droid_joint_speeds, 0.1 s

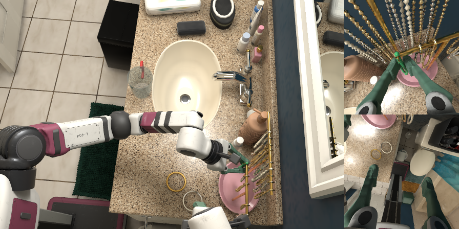R joints 108 -1 10 -157 110 -153, 525 57 297, 0 0 -100, 0 -100 0, 100. L joints 40 32 79 -146 64 -1, 663 253 164, 81 -11 -57, -13 -99 0, 8. Torso joints 841. Camera 448 38 1077, -1 37 -93, 100 8 2

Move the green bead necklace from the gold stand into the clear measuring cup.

[-0.01, 0.00, 0.03, 0.00, 0.02, 0.01, 0.00, -0.08, 0.22, 0.07, 0.23, 0.01, -0.02, 1.00, 0.000]
